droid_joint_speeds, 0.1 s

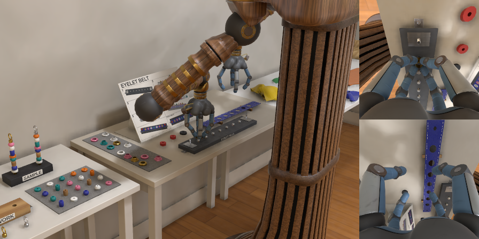R joints 72 103 -129 120 81 -50 -81, 494 -451 138, 0 0 -100, -62 79 0, 96, tips 0 -58 179, 58 0 178, 0 58 178, -58 0 178. L joints 49 52 -118 130 44 -96 -54, 381 56 60, 0 -1 -100, 78 63 0, 16, tips 0 17 179, 19 0 180, 0 -19 180, -19 -1 180. Torso joints 481. Base. Camera -725 1727 942, 55 -75 -38, -81 -59 1

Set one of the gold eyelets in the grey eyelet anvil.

[0.00, 0.00, 0.00, 0.00, 0.00, 0.00, 0.00, 0.51, 0.000, 0.000, 0.000, 0.000, 0.000, 0.000, 0.000, 0.000, 0.000, 0.000, 0.000, 0.000, -0.05, 0.02, -0.01, -0.10, 0.06, 0.01, -0.09, 0.99, 0.000, 0.000, 0.000, 0.000, 0.000, 0.000, 0.000, 0.000, 0.000, 0.000, 0.000, 0.000, 0.000, 0.000, 0.000, 0.00]
